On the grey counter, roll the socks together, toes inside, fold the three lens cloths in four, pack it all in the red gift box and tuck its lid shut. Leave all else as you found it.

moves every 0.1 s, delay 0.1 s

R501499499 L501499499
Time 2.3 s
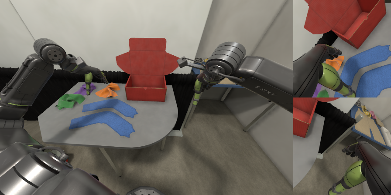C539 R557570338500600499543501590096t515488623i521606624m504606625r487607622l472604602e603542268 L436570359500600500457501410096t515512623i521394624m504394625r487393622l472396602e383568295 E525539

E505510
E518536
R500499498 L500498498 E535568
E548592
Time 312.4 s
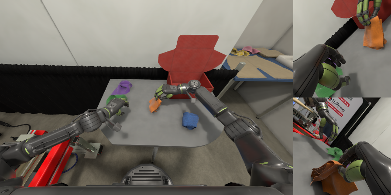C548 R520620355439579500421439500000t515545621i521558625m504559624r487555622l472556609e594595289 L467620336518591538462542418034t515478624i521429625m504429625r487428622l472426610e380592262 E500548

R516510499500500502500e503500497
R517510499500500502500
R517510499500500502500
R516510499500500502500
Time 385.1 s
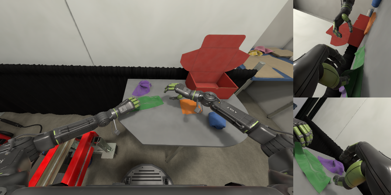C548 R536616360441572537439431538044t514517624i521576625m504576625r487577622l472578609e614590270 L482631352541556572423563494027t515474624i521432625m504431625r487433622l472431610e388595272 E500548

L498500498t500497500i500501500m500501500r500504500l500504500
Lt501492498i500504499m500502499r500503500
L498499499500500501500t500496500i500505500m500505500r500504500l500504500
L498499498i500504500m500504500
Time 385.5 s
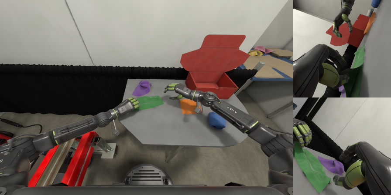C548 R536616360441572537439431538044t514517624i521576625m504576625r487577622l472578609e614590270 L482632352541556572423563494019t516468624i521435625m504434625r487437622l472435610e387595272 E500548

L498499498t499500501i500503501r500504500l500504500
L498500498t500498500i500504500m500504500
L498500498i500501499m500501500r500504500l501504500
Lt501492498i500504499m500502500r500503500l501503500
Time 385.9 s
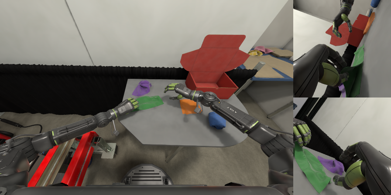C548 R536616360441572537439431538044t514517624i521576625m504576625r487577622l472578609e614590270 L481632351541557572422563494013t515467624i521439626m504438625r487440622l472438610e387595271 E500548

L499500498t500497500i500504500m500504500r500506500l500506500
L498500498t499498501i500502501r500506500l500506499
Lt499500501i500503500m500504500r500506500l500506499
Lt500497500i500505500m500505500r501506499l500506500
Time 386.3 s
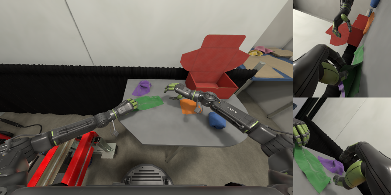C548 R536616360441572537439431538044t514517624i521576625m504576625r487577622l472578609e614590270 L480632351541557572422563494005t515463624i521443625m504443625r487447622l472445609e386594271 E500548

Lt500495500r501505499
Li500505500m500505500l500504500
Lt500495500i500506499m500505500r500502500
Lt500493500m500506500
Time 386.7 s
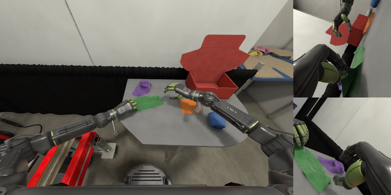C548 R536616360441572537439431538044t514517624i521576625m504576625r487577622l472578609e614590270 L480632351541557572422563494000t515461625i521446626m504446626r488452621l472451609e386594271 E500548

Lt500497499i500507498m500506499
Lt500491497i499506498m500503498
Lt501483494i498510497m501505497
Lt502477492i498512496m501506497
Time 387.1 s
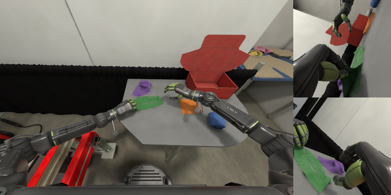C548 R536616360441572537439431538044t514517624i521576625m504576625r487577622l472578609e614590270 L480632351541557572422563494000t515463626i522448626m504449626r488453621l472451609e386594271 E500548

hold
hold
Lt502477492
L500498499499499500500
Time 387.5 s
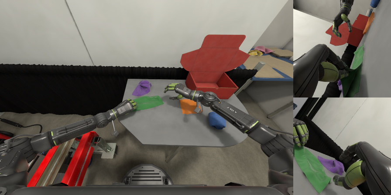C548 R536616360441572537439431538044t514517624i521576625m504576625r487577622l472578609e614590270 L480632351541557572422563494000t515463626i521449626m504449626r488453621l472451609e386594271 E500548

L501496499497496500500
L505492499494494500500
L506489499492493500500
L505488499492493501500
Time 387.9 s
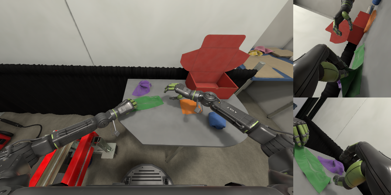C548 R536616360441572537439431538044t514517624i521576625m504576625r487577622l472578609e614590270 L482630351536561570423562485000t515462626i521449626m504449626r488453621l472451609e391604264 E500548

L502488500492492501500
L501484501490489501500
L501481502488488500500
L501479502488488500500
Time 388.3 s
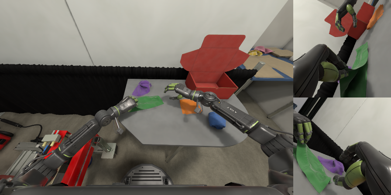C548 R536616360441572537439431538044t514517624i521576625m504576625r487577622l472578609e614590270 L482625351527572565426558466000t515462626i521449626m504449627r488453621l472451609e406619255 E500548

L501477502488488501500
L501476502488488501500
L500475502488489500500e529505520
L499472502488489498500
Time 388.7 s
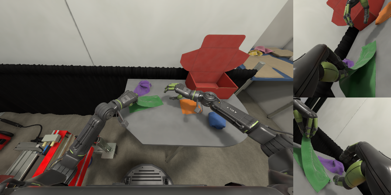C548 R536616360441572537439431538044t514517624i521576625m504576625r487577622l472578609e614590270 L482616352516583554433549444000t515462626i521449626m504449627r488453621l472451609e419624261 E500548

L498470501488489497500
L496467502488488495500
L495466502488488494500
L495464502490489494500e506482534
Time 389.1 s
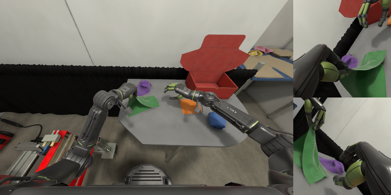C548 R536616360441572537439431538044t514517624i521576625m504576625r487577622l472578609e614590270 L481605352513590543445542428000t515462626i521449626m504449627r488453621l472451609e426622270 E500548

L496464502493491494500e500479532
L496466502496492495500e503482527
L496467502498493497500e501481525
L497467503500493498500e495478525
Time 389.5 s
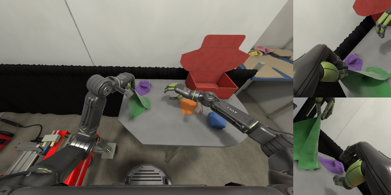C548 R536616360441572537439431538044t514517624i521576625m504576625r487577622l472578609e614590270 L480589353516593534461538416000t515462626i521448626m504449627r488453621l472451609e429612286 E500548

L497468504501494498500e498479522
L498469505502494498500e501479521
L498468506502495498500e495475521
L498468507503495499500e496475519
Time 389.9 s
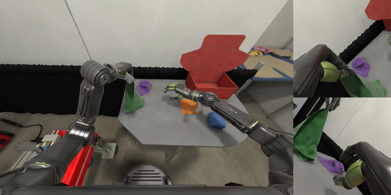C548 R536616360441572537439431538044t514517624i521576625m504576625r487577622l472578609e614590270 L479575356515592537471540413000t516462626i521448626m504449627r488453621l472451609e427602296 E500548

L497468508504496499500e502478517
L498469508505496499500
L498471508506497500500
L499475507506498500500
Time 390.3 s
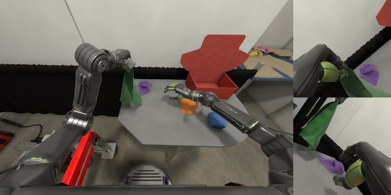C548 R536616360441572537439431538044t514517624i521576625m504576625r487577622l472578609e614590270 L479562359514589543477545414000t516462626i521448626m504449627r488453621l472451609e429593302 E500548

L499483504504499500500
L499491502502499500500
hold
L499499499501500500500
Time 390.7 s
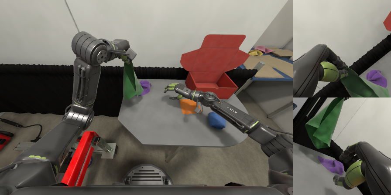C548 R536616360441572537439431538044t514517624i521576625m504576625r487577622l472578609e614590270 L479556362513587548478549416000t516462626i521448626m504449627r488453621l472451609e429591304 E500548

hold
hold
hold
hold
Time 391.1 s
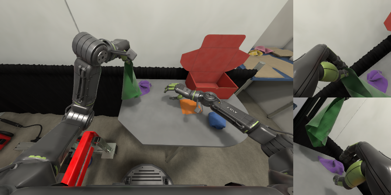C548 R536616360441572537439431538044t514517624i521576625m504576625r487577622l472578609e614590270 L479556362513587548478550416000t516462626i521448626m504449627r488453621l472451609e429591304 E500548

hold
R499498499
R500496500502501500500
R500492501504502500500
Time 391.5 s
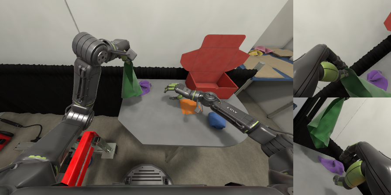C548 R536615360441572537439431538044t514517624i521576625m504576625r487577622l472578609e614590270 L479556362513587548478550416000t516462626i521448626m504449627r488453621l472451609e429591304 E500548

R501489503506502500500
R502485504509503499500e502497499
R503482505511504498500e504495498
R505479506512506498500e504495497
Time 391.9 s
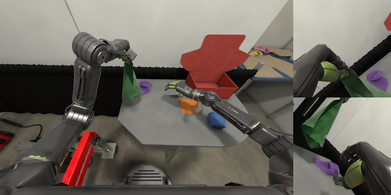C548 R537612362443569545440428534044t515517624i521576625m504576625r487577622l472578609e615590269 L479556362513587548478550416000t516462626i521448626m504449627r488453621l472451609e429591304 E500548

R506477507513507498500e504496497
R508475507515507496500e505495496
R510474507516509494500e506494496
R511473506515510493500e506493495
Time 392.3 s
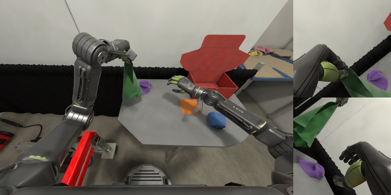C548 R541601367453559566439424524044t515517624i521576625m504576625r487577622l472578609e618587267 L479556362513587548478550416000t516462626i521448626m504449627r488453621l472451609e429591304 E500548

R513474505514511492500e507492494
R514475503514511490500e507492494
R515479501512512487500
R516481499511512485500e507491493
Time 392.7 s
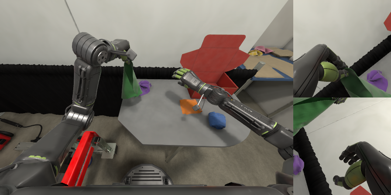C548 R548590369472549583432429519044t515517624i521576625m504576625r487577622l472578609e621582264 L479556362513587548478550416000t516462626i521448626m504449627r488453621l472451609e429591304 E500548

R516483497509511483500e507491492
R515488494506510481500e506491493
R514493491504509479500e506490493
R512502492498508482500e504493496
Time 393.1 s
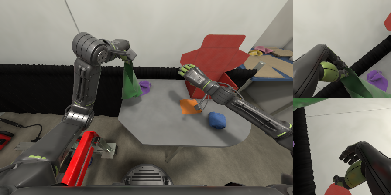C548 R555584369495543590421443523044t515517624i521576625m504576625r487577622l472578609e623579261 L479556362513587548478550416000t516462626i521448626m504449627r488453621l472451609e429591304 E500548

R506514498489506491500e499497505
R498525505481504501500e494502514 L499499499
R491530507477503507500e491504519
R485529504476501509500e489506520
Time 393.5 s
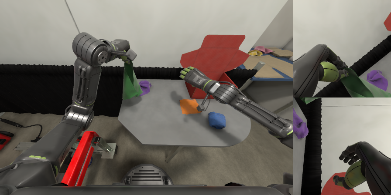C548 R559590368510555583416459537044t515517624i521576625m504576625r487577622l472578609e623578263 L479556362513587548478550416000t516462626i521448626m504449627r488453621l472451609e429591304 E500548

R481526499477499509500
R478523494478498508500
R477519492479496507500
R476515490480495507500
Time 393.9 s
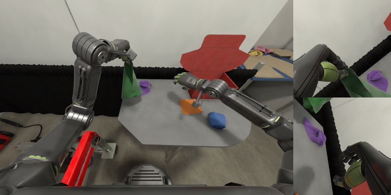C548 R551604367501581559421464550044t515517624i521576625m504576625r487577622l472578609e619579271 L479556362513587548478550416000t516462626i521448626m504449627r488453621l472451609e429591304 E500548

R476511488482494507500
R477508487484493506500
R479505488486493505500
R480502488488494505500e492498512
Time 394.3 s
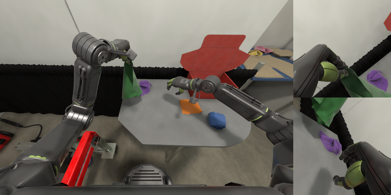C548 R541610362488593535420471552044t515517624i521576625m504576625r487577622l472578609e615579277 L479556362513587548478550416000t516462626i521448626m504449627r488453621l472451609e429591304 E500548

R483500489490495504500e494496510
R486499490491495503500e494497509
R489498492493496503500e495498507
R492498494495497502500e497498505
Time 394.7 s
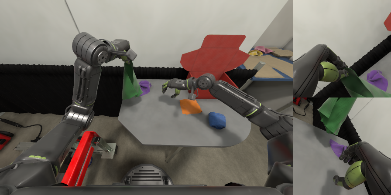C548 R534611357480596518417474550044t515517624i521576625m504576625r487577622l472578609e612579282 L479556362513587548478550416000t516462626i521448626m504449627r488453621l472451609e429591304 E500548

R495498496498498501500
hold
hold
R499499499
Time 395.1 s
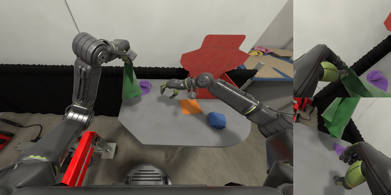C548 R531611356478597513416474548044t515517624i521576625m504576625r487577622l472578609e611578283 L479556362513587548478550416000t516462626i521448626m504449627r488453621l472451609e429591303 E500548

hold
hold
hold
hold
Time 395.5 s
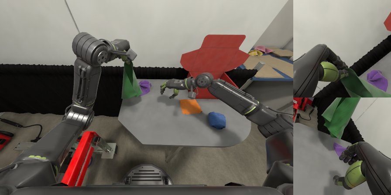C548 R531611356478597513416474548044t515517624i521576625m504576625r487577622l472578609e611578283 L479556362513587548478550416000t516462626i521448626m504449627r488453621l472451609e429591304 E500548

R499499500497501503500 L500499498
R498500501494503506500i500501500l500501500
R498501502492504508500 L501498498e498497501
R497502502491505510500m500501500r500501500 L502498497e495495502
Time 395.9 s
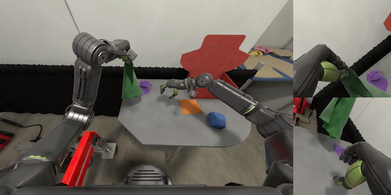C548 R531611356471595507420472553045t515517624i521577625m504576625r487577622l472579609e611579283 L479556361513587548478550416000t516462626i521448626m504449627r488453621l472451609e429591304 E500548

R497502503490506511500 L502498497
R496503503490506511500l500501500 L502498497
R496502504489506511500t500499500 L502498497
R496504503489506511500i500501500r500501500 L503498497
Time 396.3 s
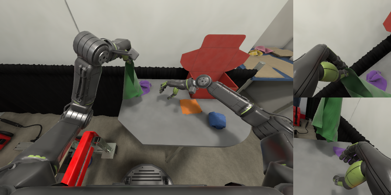C548 R529612357457590497429469563045t515517624i521577625m504577625r487577622l472580609e609582283 L480555361513587548478550416000t516462626i521448626m504449627r488453621l472451609e428589304 E500548

R495503504490506511500 L503498497
R494504503490506511500m500501500 L503498497
R495504503490506511500 L502498497e499497501
R495504503490506511500t501499500l500501500 L502498497e495495501
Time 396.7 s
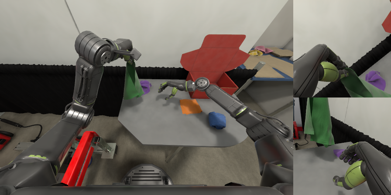C548 R527614359442581488441468574047t514516624i521578625m504578625r487578622l472580609e607586283 L482555360513587548478550416000t516462626i521448626m504449627r488453621l472451609e429589305 E500548

R494504504489506511500 L502498497
R493505504489506511500 L502498497
R493505504490506511500 L503498497
R493506504490506511500i500501500r500501500 L503498497
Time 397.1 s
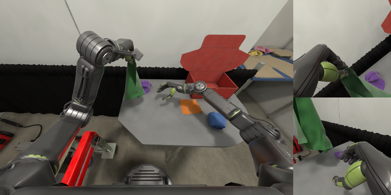C548 R524616361428567482453472584048t515516624i521578625m504578625r487578622l472581609e604591283 L483555359513587548478550416000t516462626i521448626m504449627r488453621l472451609e429588305 E500548

R493505504490505511500 L503498496
R492506504489505511500 L502498496
R491506504489506511500 L502498497e499495502
R491507504490506511500t500499500m500501500 L502498497e496494502
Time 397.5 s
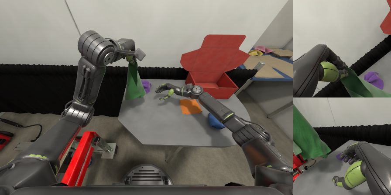C548 R520619363415549479466480592048t515516624i521578625m504578625r487579622l472581609e598598282 L485554358513587548478550416000t516462626i521448626m504449627r488453621l472451609e429587306 E500548

R490506505490506510500 L502497497
R490506505489506510500 L503497497
R490507505490506511500 L504498497
R489508504490506511500i500501500r500501500l500501500 L503498496
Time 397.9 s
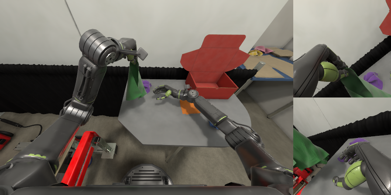C548 R516621366408533480475489596049t515515624i521578625m504579625r487579622l472581609e595601282 L486554357513587548478550416000t516462626i521448626m504449627r488453621l472451609e429586306 E500548

R491506503492505508500 L502498497e499496501
R494503502495503506500 L501498498e495495501
R496500501498502503500 Le496496501
L500499498
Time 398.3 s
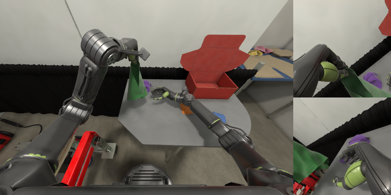C548 R513623367403520483482496598050t515515624i521579625m504579625r487580622l472582609e589606281 L487553357513587548478550416000t516462626i521448626m504449627r488453621l472451609e429584307 E500548

hold
hold
R500499499
hold
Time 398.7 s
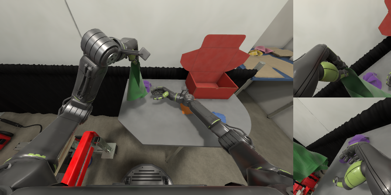C548 R513623367403521484483496598050t515515624i521579625m504579625r487580622l472582609e589606281 L487553357513587548478550416000t516462626i521448626m504449627r488453621l472451609e429584307 E500548

hold
hold
hold
hold
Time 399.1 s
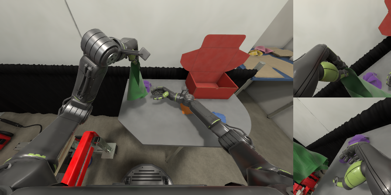C548 R513623367404521484483496598050t515515624i521579625m504579625r487580622l472582609e589606281 L487553357513587548478550416000t516462626i521448626m504449627r488453621l472451609e429584307 E500548

hold
hold
hold
hold
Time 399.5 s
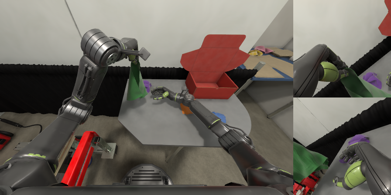C548 R513623367404521484483496598050t515515624i521579625m504579625r487580622l472582609e589606281 L487553357513587548478550416000t516462626i521448626m504449627r488453621l472451609e429584307 E500548

hold
hold
L499500500499498500500
L498501501497495500500
L498501502495493500500e501490504
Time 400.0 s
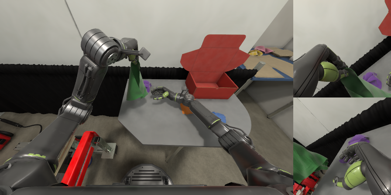C548 R513623367404521484483496598050t515515624i521579625m504579625r487580622l472582609e589606281 L487553357512587548479549416000t516462626i521448626m504449627r488453621l472451609e429584307 E500548

L498502504495492499500e497485505
L497503504495490499500e499486505
L497504504494490500500e501487505
L497502504494491500500e500485505
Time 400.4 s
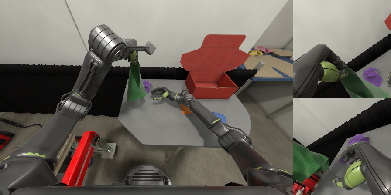C548 R513623367404521484483496598050t515515624i521579625m504579625r487580622l472582609e589606281 L486555358507590542490543410000t516462626i521448626m504449627r488453621l472451609e429579309 E500548

L497502504494491500500e500488504
L497503504495491499500e502487504
L498502504495490499500e500486504
L497503504494490500500e503487504
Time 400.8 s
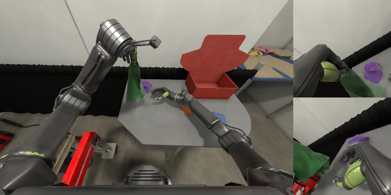C548 R513623367404521484483496598050t515515624i521579625m504579625r487580622l472582609e589606281 L485557361502594534504534406000t516462626i521448626m504449627r488453621l472451609e429572311 E500548

L497502504494491500500e505486504
L498503504494491500500e501487503
L498502504495491499500e497480503
L497503504495491499500e495475503
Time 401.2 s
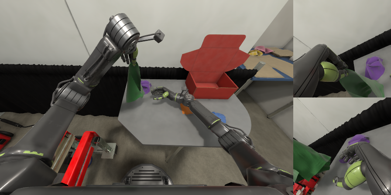C548 R513623367404521484483496598050t515515624i521579625m504579625r487580622l472582609e589606281 L484559363498597525518525405000t516462626i521448626m504449627r488453621l472451609e430565313 E500548

Re501498503 L496503504494491500500e495475502
L496502504494491500500e497477501
R500498499500500500500 L497501504495491499500e499478501
L497503503496493499500e501485501
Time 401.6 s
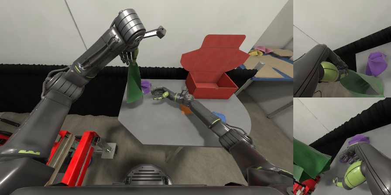C548 R513623367404521484483496598050t515515624i521579625m504579625r487580622l472582609e590605282 L483561364496598518529518406000t516462626i521448626m504449627r488453621l472451609e429557313 E500548

R499499499 L497502501497495500500
L499498500499497500500e502495501
Le500497499
hold
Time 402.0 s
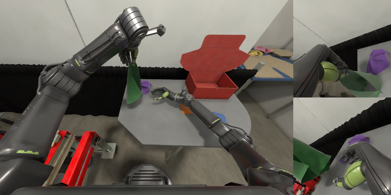C548 R513623367404521484482497598050t515515624i521579625m504579625r487580622l472582609e590605282 L482562365495599513537514408000t516462626i521448626m504449627r488453621l472451609e429552314 E500548

hold
hold
hold
hold
